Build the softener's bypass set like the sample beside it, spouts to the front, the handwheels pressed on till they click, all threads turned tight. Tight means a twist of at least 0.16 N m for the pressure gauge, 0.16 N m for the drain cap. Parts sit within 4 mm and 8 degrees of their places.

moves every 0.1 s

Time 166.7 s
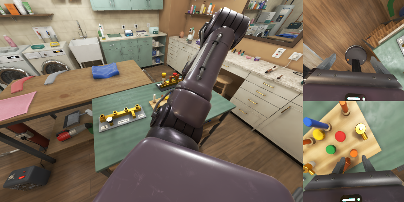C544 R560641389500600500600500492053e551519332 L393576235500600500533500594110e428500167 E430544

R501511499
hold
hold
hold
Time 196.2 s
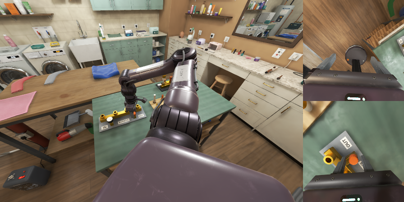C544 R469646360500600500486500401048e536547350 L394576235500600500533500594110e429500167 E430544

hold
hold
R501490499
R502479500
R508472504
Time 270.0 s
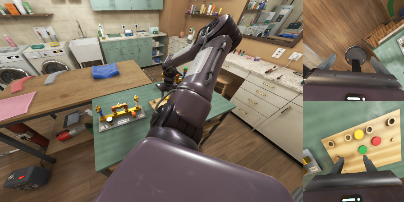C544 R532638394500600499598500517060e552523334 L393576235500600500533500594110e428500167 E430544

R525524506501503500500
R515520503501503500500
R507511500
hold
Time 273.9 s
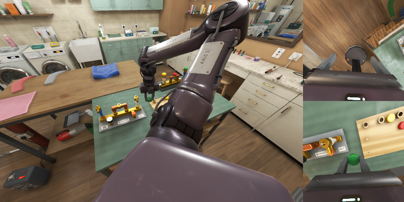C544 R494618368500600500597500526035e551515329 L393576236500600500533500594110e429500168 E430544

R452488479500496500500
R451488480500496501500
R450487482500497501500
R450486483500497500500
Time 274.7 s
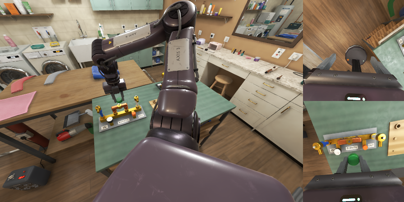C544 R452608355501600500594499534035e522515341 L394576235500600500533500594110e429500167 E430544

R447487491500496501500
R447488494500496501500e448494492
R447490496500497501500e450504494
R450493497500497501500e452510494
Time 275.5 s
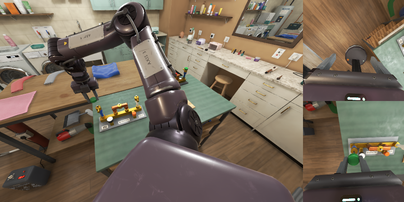C544 R416605352500600500590500543035e489516336 L394576236500600500533500594110e430500167 E430544

hold
R502499499501499500500
hold
R500501499500500500500
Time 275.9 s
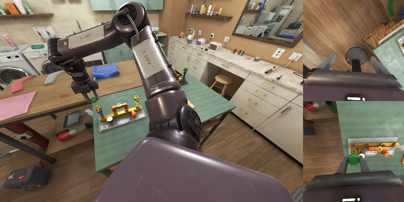C544 R415605353500600500590500544035e488516336 L394576236500600500533500594110e429500167 E430544

R501510500
R502519500
R502522500
R501520500
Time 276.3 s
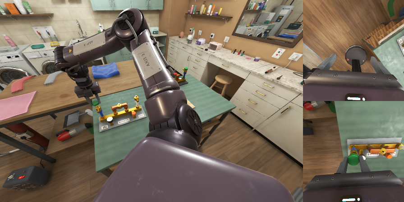C544 R416614353500600500590500543035e487519337 L394576236500600500533500594110e429500167 E430544

R501515500
R500510499
hold
R501500498
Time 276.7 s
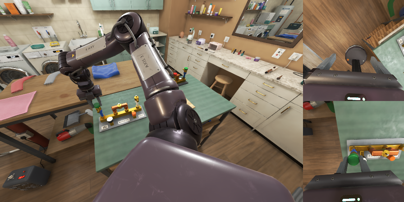C544 R416618353500600500590500543035e487521338 L394576236500600500533500594110e429500167 E430544

hold
R501499499
hold
hold
R501504498
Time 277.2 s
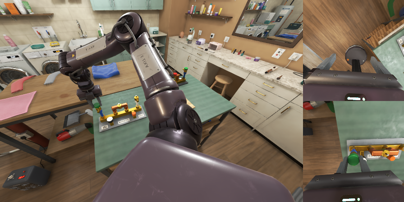C544 R416618353500600500590500543035e487521338 L394576236500600500533500594110e429500167 E430544

R502509498
R502510498
R502514499
R502514500
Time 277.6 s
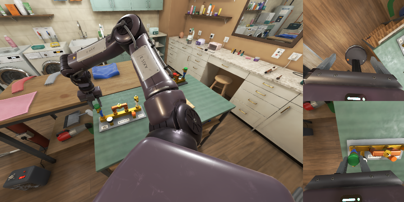C543 R415620354499600500590501543035e485522340 L394576236500600500533500594110e428500168 E430544

R502512500
R502506500
R502499500
R502494500
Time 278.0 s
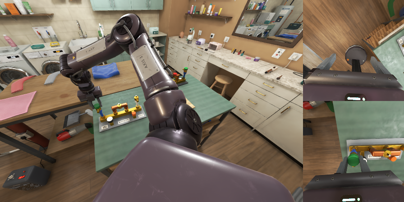C544 R415620353500600500590500543035e486522339 L393576236500600500533500594110e429500168 E430544

R502489499
R502489498
hold
hold
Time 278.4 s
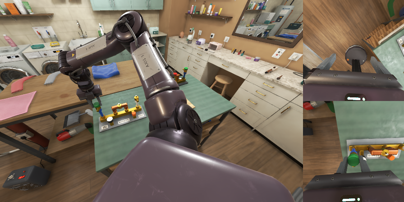C544 R416617353500600500590500543035e487520338 L394576236500600500533500594110e429500167 E430544

hold
hold
hold
hold
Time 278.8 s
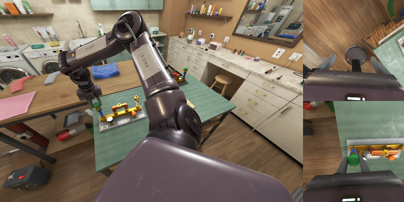C544 R416617353500600500590500543035e487520338 L394576236500600500533500594110e429500167 E430544

R502501498
R503504497
R503505497
R502505498500500500521
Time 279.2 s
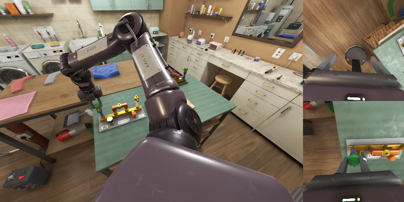C544 R416619353499600500590501543035e487521339 L394576236500600500533500594110e429500167 E430544

hold
R502500498
hold
hold
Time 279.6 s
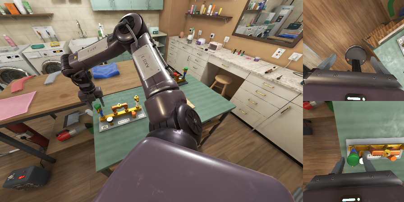C544 R417620352499600500590501543056e487522339 L394576236500600500533500594110e429500167 E430544

hold
hold
hold
R501489498
R502478499
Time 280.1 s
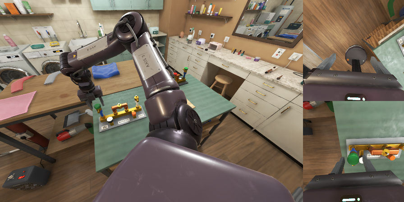C544 R417617352500600500590500543056e488521338 L394576236500600500533500594110e429500167 E430544

R509471501
R518469505500500500504e515491501
R532477511500499500500
R545489517500497500500
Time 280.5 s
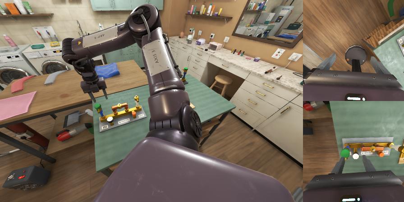C544 R427606357499600500590501544060e497517340 L394576236500600500533500594110e430500168 E430544

R551498519500496499500
R550503518500496499500e538503507
R549505517500497500500e537502503
R548505517501497500500e535500499
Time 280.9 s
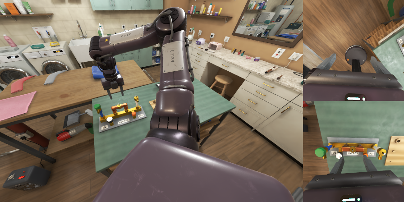C544 R449608365499600500587501549060e517518343 L394576235500600500533500594110e429500167 E430544

R549505517501496499500e533500497
R550506518500496499500e533503497
R550507518500497500500e532505496
R550506518500497500500
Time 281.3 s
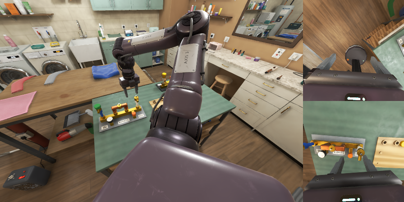C544 R470611374499600500584501554060e533520341 L394576235500600500533500594110e429500167 E430544

R550506517500496499500
R550506517501496499500
R550506518501497499500
R550506518500497499500
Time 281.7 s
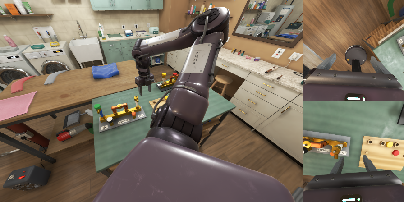C544 R492615382500600500581500559060e544518336 L393576235500600500533500594110e428500167 E430544

R549506518500497500500
R549506518501497500500
R550506518501496500500
R550505517500496500500
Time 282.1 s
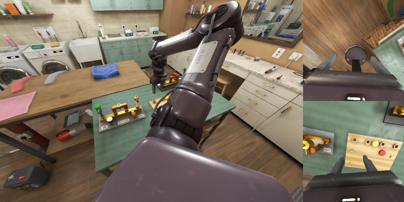C544 R511617390500600500578500563060e549516331 L393576235500600500533500594110e428500167 E430544

R549505517500497500500
R548507518500497500500
R548511518501496499500
R546515517501496499500
